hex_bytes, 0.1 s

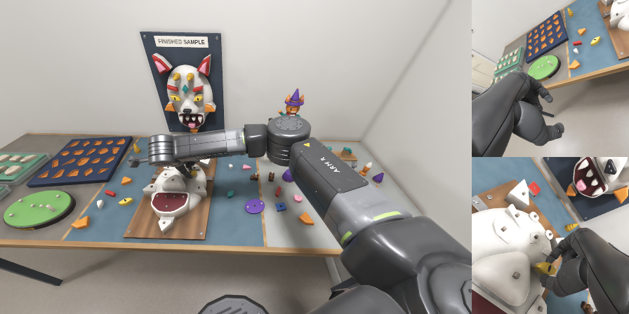R -165 469 424, 20 98 2, -12 0 99, 9, tips 14 31 124, 16 64 125, 7 45 63, -10 43 56, -22 41 51. L -483 328 18, 0 100 0, 35 0 -94, 24, tips 15 -20 124, 15 -74 125, 6 -44 74, -10 -40 66, -21 -39 59. Base. Camera 553, 1 68 74, 100 -1 0

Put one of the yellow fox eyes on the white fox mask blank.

7FE8017F2800800800FFF7F47AD81B7EE85781A800800800800800800800800800800800800800800800BEC800800800800800800800800800800800800800800800800800800
